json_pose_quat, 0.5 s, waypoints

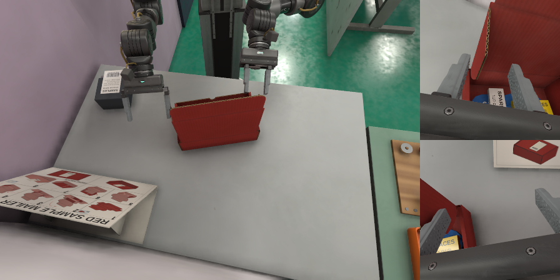R 503 -264 190, 72 -1 -70, 4 -100 5, 110. L 445 75 206, 91 -13 -40, -10 -99 9, 50. Base. Camera 863 -52 798, -40 -4 -92, 4 100 -6
{"right": {"position": [0.503, -0.264, 0.190], "rotation": [0.016, 0.921, 0.026, 0.388], "gripper": 0.110}, "left": {"position": [0.445, 0.075, 0.206], "rotation": [0.065, 0.835, -0.018, 0.546], "gripper": 0.050}, "base": [0.000, 0.000, 0.000]}

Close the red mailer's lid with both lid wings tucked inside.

{"right": {"position": [0.511, -0.251, 0.196], "rotation": [0.005, 0.920, 0.033, 0.392]}, "left": {"position": [0.488, 0.081, 0.207], "rotation": [-0.027, 0.830, 0.040, 0.555], "gripper": 0.044}}
